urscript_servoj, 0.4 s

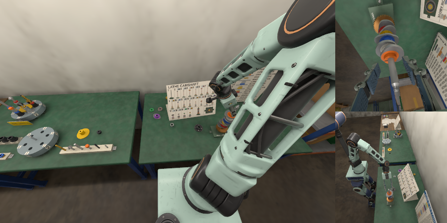R joints 41 21 26 127 109 -43 -56, 405 -277 280, 7 -57 -82, 99 12 0, 56. Torso joints 435. Base. Camera -5 131 805, 63 -4 -78, -6 -100 0
servoj([0.7199, 0.3643, 0.4557, 2.2117, 1.8950, -0.7567, -0.9772])
rq_move(151)
set_torso([0.435])
set_base([0.000, 0.000, 0.0000])

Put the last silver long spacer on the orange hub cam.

servoj([0.5736, 0.3357, 0.5397, 2.2756, 1.9674, -0.8368, -0.8634])
rq_move(162)
set_base([0.000, 0.000, -0.0001])
